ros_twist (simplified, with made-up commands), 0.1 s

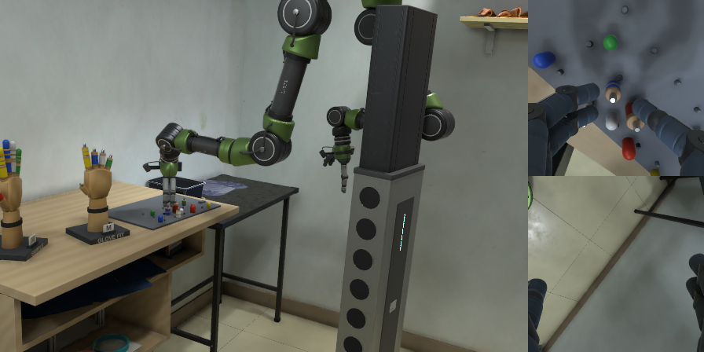R 208 -270 134, 33 -37 -87, 76 -43 48, 126, tips 0 -75 146, 12 74 147, -12 74 147. L 543 265 59, 0 0 -100, 77 -64 0, 30, tips 0 24 145, 12 -23 146, -12 -23 147. Base. Camera -730 1457 552, 58 -79 -22, -79 -60 7

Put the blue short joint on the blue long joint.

right_twist: {linear: {x: 0.000, y: 0.000, z: 0.000}, angular: {x: 0.00, y: 0.00, z: 0.00}}
right_gripper: {position: 0.126}
right_thumb: {thumb_x: 0.000, thumb_y: 0.000, thumb_z: 0.000}
right_index: {index_x: 0.000, index_y: 0.000, index_z: 0.000}
right_middle: {middle_x: 0.000, middle_y: 0.000, middle_z: 0.000}
left_twist: {linear: {x: -0.003, y: -0.001, z: -0.042}, angular: {x: 0.00, y: 0.00, z: 0.00}}
left_gripper: {position: 0.021}
left_thumb: {thumb_x: 0.000, thumb_y: -0.013, thumb_z: 0.000}
left_index: {index_x: 0.000, index_y: 0.013, index_z: 0.000}
left_middle: {middle_x: 0.000, middle_y: 0.013, middle_z: 0.000}
cmd_vel: {linear: {x: 0.000, y: 0.000}, angular: {z: 0.00}}
